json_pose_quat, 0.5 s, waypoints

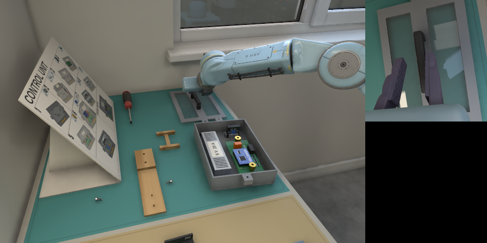R 461 -724 66, 0 -70 -72, -100 1 -1, 28. Base. Camera 738 65 495, -22 -80 -57, -97 26 1
{"arm": {"position": [0.461, -0.724, 0.066], "rotation": [0.263, 0.649, -0.661, 0.268], "gripper": 0.028}, "base": [0.000, 0.000, 0.000]}

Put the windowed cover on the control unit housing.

{"arm": {"position": [0.463, -0.728, 0.038], "rotation": [0.270, 0.644, -0.663, 0.268]}}
